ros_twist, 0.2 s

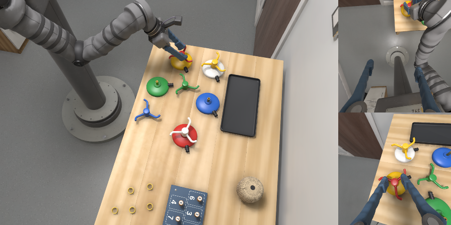R 596 -152 66, 56 10 -82, 18 -98 0, 38. L 340 -5 327, 0 0 -100, -37 -93 0, 124. Camera 619 -812 874, -6 43 -90, 100 7 -3

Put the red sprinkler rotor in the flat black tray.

right_twist: {linear: {x: -0.004, y: 0.001, z: -0.008}, angular: {x: 0.00, y: 0.00, z: 0.00}}
right_gripper: {position: 0.038}
left_twist: {linear: {x: 0.000, y: 0.000, z: 0.000}, angular: {x: 0.00, y: 0.00, z: 0.00}}
left_gripper: {position: 0.124}
